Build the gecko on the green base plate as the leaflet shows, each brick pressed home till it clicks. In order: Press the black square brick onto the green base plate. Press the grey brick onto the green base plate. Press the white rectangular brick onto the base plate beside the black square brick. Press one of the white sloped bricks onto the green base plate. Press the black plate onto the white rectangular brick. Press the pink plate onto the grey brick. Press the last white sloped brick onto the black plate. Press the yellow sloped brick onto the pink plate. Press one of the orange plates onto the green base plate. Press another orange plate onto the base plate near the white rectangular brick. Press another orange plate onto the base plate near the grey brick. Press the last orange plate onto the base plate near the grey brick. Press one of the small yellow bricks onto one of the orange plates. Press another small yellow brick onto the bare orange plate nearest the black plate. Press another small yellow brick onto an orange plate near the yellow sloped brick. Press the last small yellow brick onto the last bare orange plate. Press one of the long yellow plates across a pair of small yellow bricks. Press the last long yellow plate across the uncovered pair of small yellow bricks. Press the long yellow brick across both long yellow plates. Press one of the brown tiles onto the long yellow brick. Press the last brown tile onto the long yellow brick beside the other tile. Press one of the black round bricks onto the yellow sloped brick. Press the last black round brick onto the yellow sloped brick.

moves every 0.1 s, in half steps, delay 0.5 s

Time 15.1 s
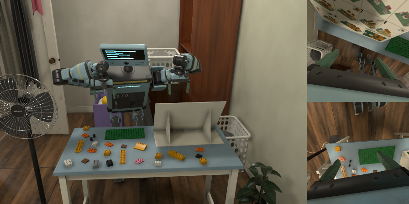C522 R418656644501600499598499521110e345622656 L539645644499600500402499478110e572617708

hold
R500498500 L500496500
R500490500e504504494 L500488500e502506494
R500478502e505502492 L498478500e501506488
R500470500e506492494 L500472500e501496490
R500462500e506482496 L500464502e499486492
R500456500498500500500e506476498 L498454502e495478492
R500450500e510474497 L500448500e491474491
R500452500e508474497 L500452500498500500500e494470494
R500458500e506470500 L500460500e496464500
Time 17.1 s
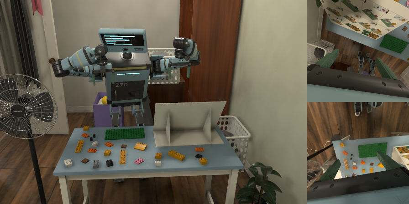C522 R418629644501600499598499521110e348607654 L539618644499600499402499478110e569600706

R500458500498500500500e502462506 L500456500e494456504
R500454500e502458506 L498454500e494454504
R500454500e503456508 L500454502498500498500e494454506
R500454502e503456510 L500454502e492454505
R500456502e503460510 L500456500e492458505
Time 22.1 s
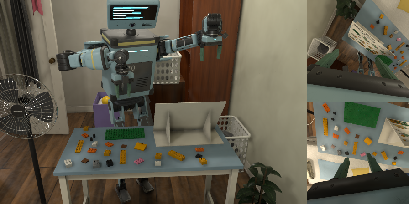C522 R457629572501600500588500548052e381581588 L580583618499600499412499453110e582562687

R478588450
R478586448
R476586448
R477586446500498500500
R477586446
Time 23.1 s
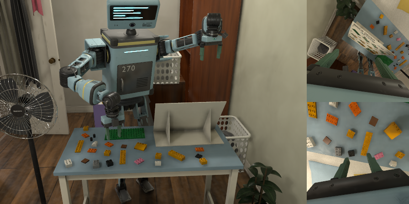C522 R445678545500600501587499550052e384604588 L580583618500600499412499453110e582562687

R498532489
R503514496
R502506500
R500500500
hold
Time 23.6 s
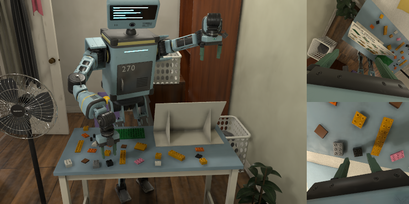C522 R440696535500600501586500550052e393613589 L580583618499600499412499453110e582562688

hold
R501502504500506500500
R500504508500510500500
R500512510
R501520506500504500500
R502526502
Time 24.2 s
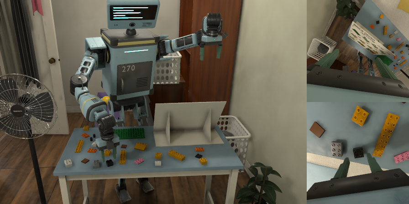C522 R440698535500600500586500550052e394614590 L580583618499600499412499453110e582562688

R500526500
R500520500
R500514500
R500510500
R500506500
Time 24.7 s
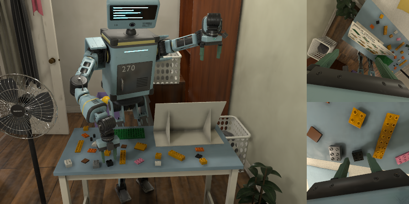C522 R440702536500600500589500546052e394615590 L580583618499600499412499453110e582562688

hold
hold
R500500500500500500460
R500500500500500500460
R500500500500500500460
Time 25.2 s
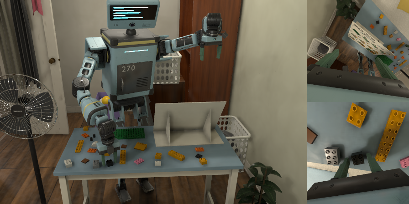C522 R440706536500600500589500546052e396618591 L580583618499600499412499453110e582562688

R500500500500500500465
hold
hold
hold
hold
R498474510500502500500
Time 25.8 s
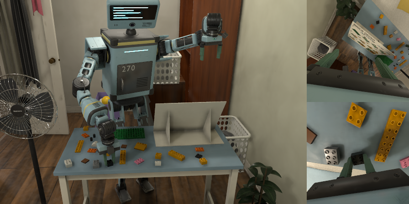C522 R440706536500600500589500546031e397618591 L580583618499600499412499453110e582562688

R497452526500506500500
R492452556500508500500e431460498
R491470584502510500500
R489482600502512500500
R490490608502514500500
R489494612502514500500
R489494612502514500500e450490516
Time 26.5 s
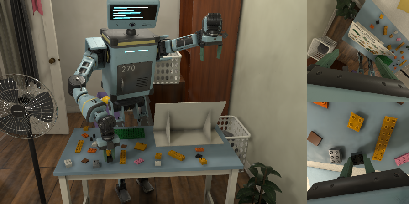C522 R440700540500600499590500543031e391615590 L580583618499600499412499453110e582562688

R489494610502514500500e458492516
R489494610500514500500e464498517
R489494610500514500500e468502518
R489494610502514500500e474506515
R490496608502514500500e481510514
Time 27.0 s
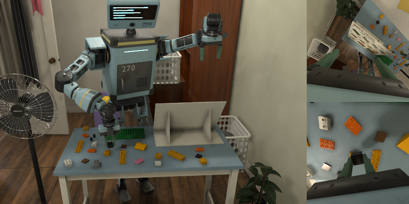C522 R437696568500600500595500532031e373610594 L580583618499600499412499453110e582562688

R490498608502514500500e485514513
R492508594500512498500e494520511
R492524576500510500500
R496532546502506500500
R498530518502504500500
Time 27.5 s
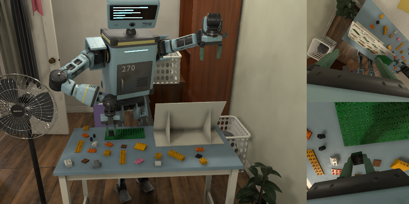C522 R433694600500600500598500518031e362610599 L580583618499600499412499453110e582562688

R499522504
hold
hold
hold
R498502498498500500500
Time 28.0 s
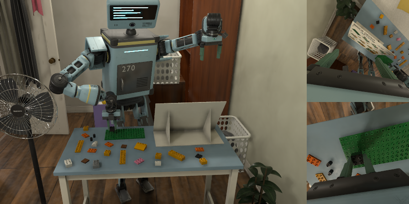C522 R432700617500600501599500510031e362616601 L581583618499600499412499453110e582562688

R499506496
R498510498
R498512500
R498510500
R498508500
R500506498
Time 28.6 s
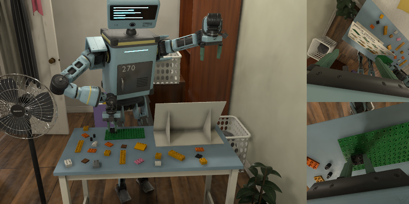C522 R432701617500600500600500510031e363617601 L581583618499600499412499453110e582562688

R500508500
R500510500
R500512500
hold
hold
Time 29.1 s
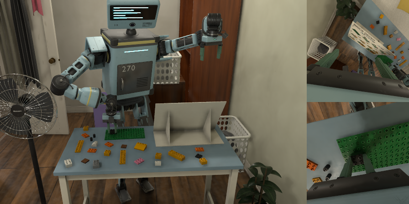C522 R432704617500600500600500510031e363618601 L581583618499600499412499453110e582562688

hold
R500510500
R500514500
hold
hold
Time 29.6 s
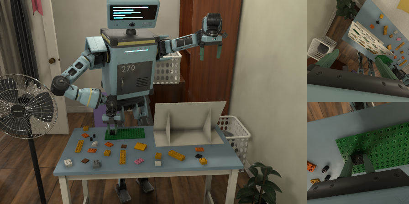C522 R432705617500600500600500510031e363619601 L580583618499600499412499453110e582562688

R500508500
R500500500
hold
hold
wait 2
R498500500500500500510
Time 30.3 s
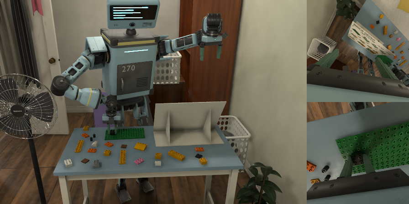C522 R432705617500600500600500510031e363619601 L581583618499600500412499453110e582562687

hold
hold
hold
R500500500
hold
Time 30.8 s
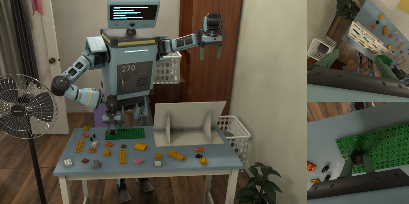C522 R432705617500600500600500510037e363619601 L581583618499600499412499453110e582562688

hold
R500472500
R499446494500498500511
R496442462e481456494
R490456429500498500500e481454494
R489472406500496500500
R489488398500496500500
R489494396500496500500
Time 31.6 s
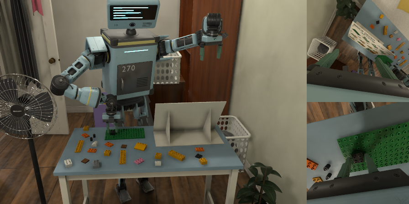C522 R432699616500600500599500510041e362616601 L580583618499600499412499453110e582562688

R489498398500496500500
R487498395500496500500
R488498393500496500500
R489500396500496500500e524492485
R488498393498496500500e528492481
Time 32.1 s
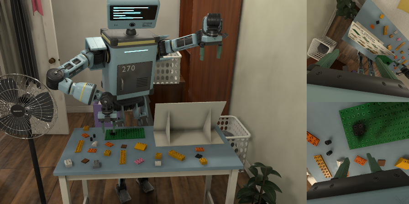C522 R430692595500600500599500513052e358608600 L580583618500600499412499453110e582562687

R487498395498496500500
R487500397500496500500
R489500398
R490506402498496502500
R491518418498496502500
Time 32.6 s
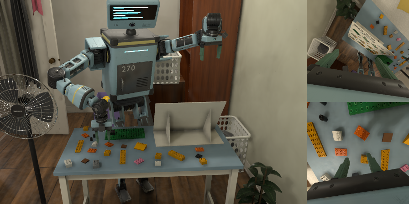C522 R426691564501600500599499517052e363605597 L580583618500600499412499453110e582562688

R493528437
R495532466
R498530489498498500500
R498520498
R500508500
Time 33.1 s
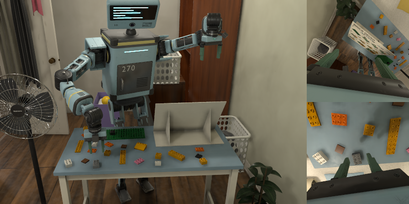C522 R423692539501600500598499520052e373608593 L580583618500600499412499453110e582562688

hold
hold
R499512504500502500500
R499522506500504500500
R499526504500504502500
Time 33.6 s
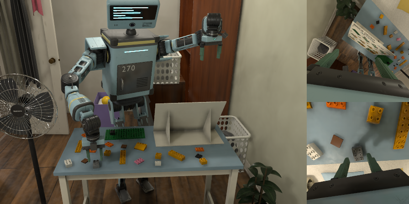C522 R422699533501600500598499522052e382612591 L580583618500600499412499453110e582562688

R500524502
R502522502
R500516500
R500508500
R500504500
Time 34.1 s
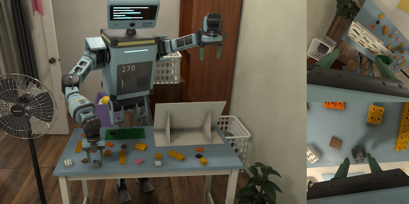C522 R422702534500600499598500519052e382614592 L580583618499600499412499453110e582562688

hold
hold
R500500500500500500460
R500500500500500500460
R500500500500500500460
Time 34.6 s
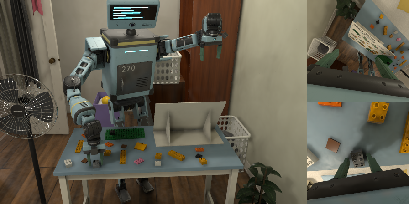C522 R422706534500600499598500519052e384616592 L580583618499600499412499453110e582562688

R500500500500500500465
hold
hold
hold
hold
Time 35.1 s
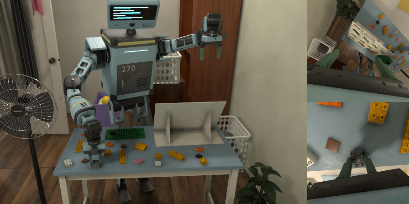C522 R422706534500600499598500519031e384616592 L580583618499600499412499453110e582562688

R506476509500494500500e486478497
R514452523500484500500
R527452545500474500500
R541474570502466500500
R551486580502462500500
R553490581502462498500
R551494580502464500500e496492497
R550496582502462500500e505494497
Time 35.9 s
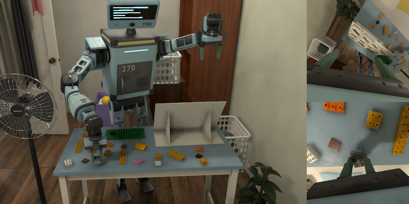C522 R425699539500600499595500530031e379611592 L580583618499600499412499453110e582562688

R552496582500462500500e511500496
R553494581500462498500e515502497
R552498582502462500500e522506494
R553494581502462500500e528506494
R550496582500462500500e532506492
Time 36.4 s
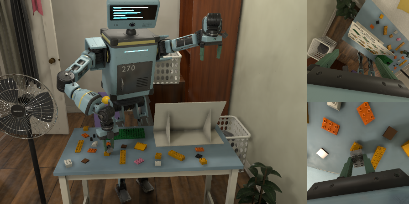C522 R438696559500600499581501558031e376609592 L580583618499600500412499453110e582562688

R551494580500462500500
R550496582502464500500
R553494581502464500500
R553496581500462500500
R551496580500462500500
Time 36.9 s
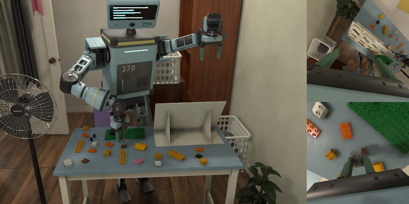C522 R453695583500600499553501585031e382610591 L580583618499600499412499453110e582562688

R551500580500462500500e566510499
R549504580502462500500e569510502
R544514571502466500500e566516506
R535526556500472500500
R522530533500480498500
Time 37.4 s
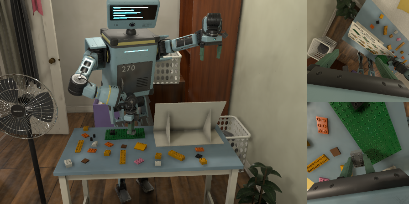C522 R467694605500600499520501598031e396614589 L580583618500600499412499453110e582562688

R508528512500490498500
R502520502
hold
hold
hold
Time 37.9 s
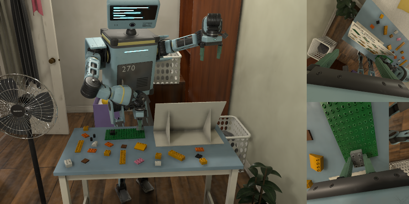C522 R478698621500600500491500600031e411618591 L581583618499600499412499453110e582562687

R500502500
R502506500
R502508502
R500510502
R500508500
R500506498
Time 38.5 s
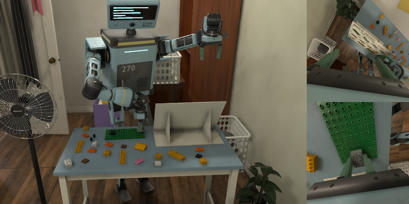C522 R478701622500600500490500600031e412620592 L580583618499600499412499453110e582562688

R500506498
R500508500
R500512500
R500516500
hold
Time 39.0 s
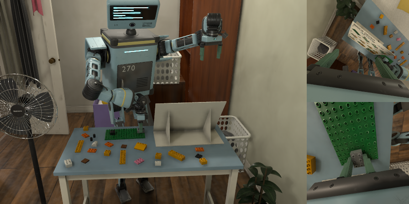C522 R478703622500600500490500600031e412621592 L580583618499600499412499453110e582562688

hold
hold
R500516500
R500520500
hold
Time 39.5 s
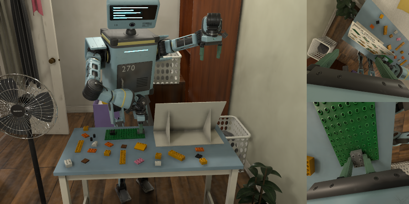C522 R478704622500600500490500600031e412622593 L580583619499600499412499453110e582562688

hold
R500510500
R500502500
hold
R500500500
hold
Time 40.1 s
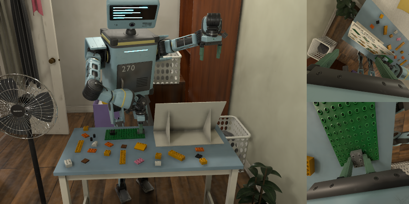C522 R478705622500600500490500600031e412622593 L580583619499600499412499453110e582562687

hold
R500500500500500500510
hold
hold
hold
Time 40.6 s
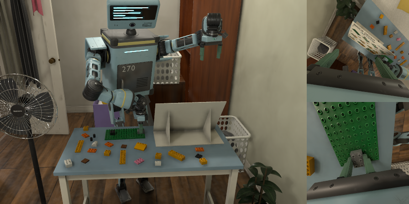C522 R478705622500600500490500600031e412622593 L580583618500600499412499453110e582562688

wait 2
R496474497
R488450487
R466454458500504500500e453458480
R441476432500510500511e428462485
R427486417500520500500e412468490
R428488415502530500500e411472498
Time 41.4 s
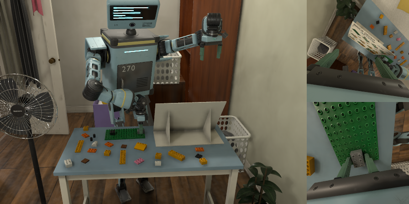C522 R478705622500600500490500600041e412622593 L580583618499600499412499453110e582562688

R430488416500534500500e416474503
R430486416500534500500
R429488418500532500500
R428486415500534500500
R428486415500534502500
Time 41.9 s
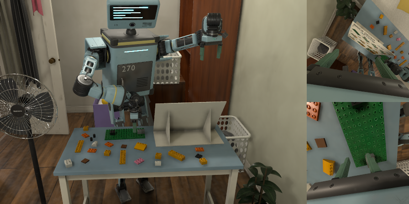C522 R465695607501600500501500600052e393612589 L580583618499600499412499453110e582562687

R430488416500534502500
R427488417500534500500e456478513
R425490419500534500500
R420494422500532500500
R417498427500532500500
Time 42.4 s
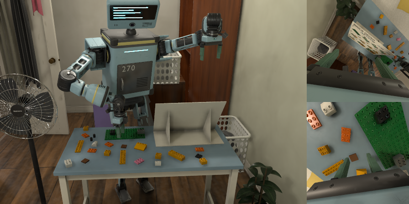C522 R445691584501600500533500595052e373606592 L580583618499600499412499453110e582562688

R415502429498534500500
R412506433498534502500
R411510438500534502500e484496509
R406512440500534500500e486496507
R406512440500532500500
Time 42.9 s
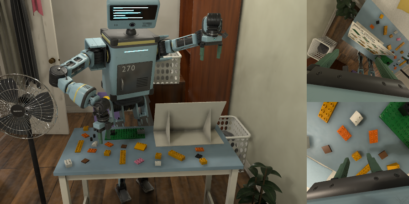C522 R425689562501600500560499580052e362602597 L580583618499600499412499453110e582562688

R407516446500532500500
R422518453498530500500
R436524462498524502500
R464528476500514502500
R486530491500508500500
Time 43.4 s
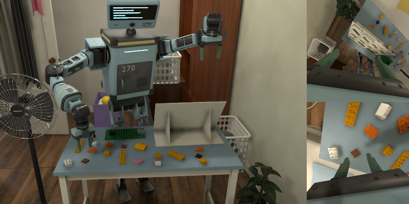C522 R403690546501600500580500560052e358601599 L580583618499600499412499453110e582562688

R498520498
hold
hold
hold
R501502504500490502500
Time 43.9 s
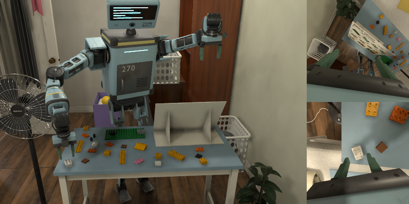C522 R384696535500600500592500539052e360606599 L580583618500600499412499453110e582562688

R505506507500480502500
R505512507500484500500
R503518505500492500500
R502524502500496500500
R500524500
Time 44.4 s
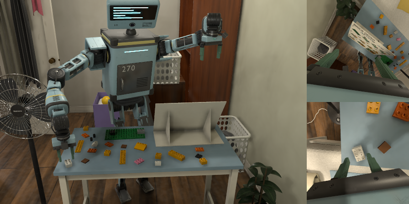C522 R384699535500600499592500540052e360607599 L580583618499600499412499453110e582562688

R500518498
R500514500
R500510500
hold
hold
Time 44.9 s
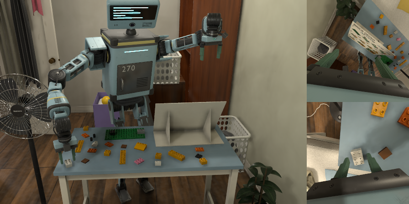C522 R385704536500600499588500548052e362609599 L580583618499600499412499453110e582562688

R500500500500500500460
R500500500500500500460
R500500500500500500460
R500500500500500500469
hold
